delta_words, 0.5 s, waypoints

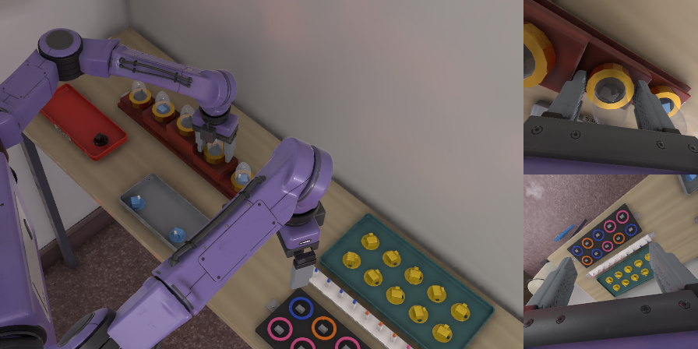R 80 907 533, 0 100 0, -34 0 94, 94. L -54 1249 1012, 0 100 0, 91 0 -41, 62. Base. Camera 1323, 4 80 60, 100 -5 0

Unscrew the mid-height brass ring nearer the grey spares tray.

R right 0 L right 0 cw 66 B500500500
